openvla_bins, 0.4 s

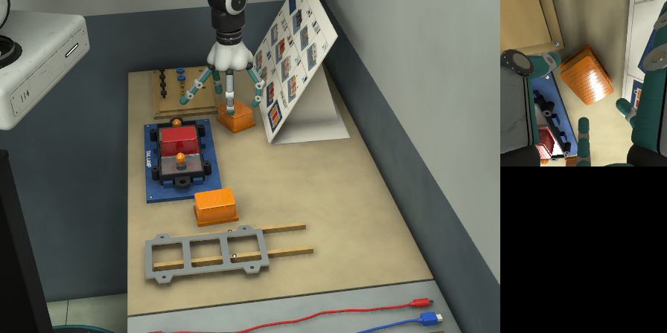R -44 -165 1710, 2 83 56, 57 45 -69, 99, tips 0 -57 147, 112 -36 130, 34 47 147, -33 46 147, -112 -36 130. Base. Camera 901, -3 -82 -57

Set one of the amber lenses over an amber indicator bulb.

129 129 129 129 129 129 160 128 128 128 128 128 128 128 128 128 128 128 128 128 128 128 128 128 128
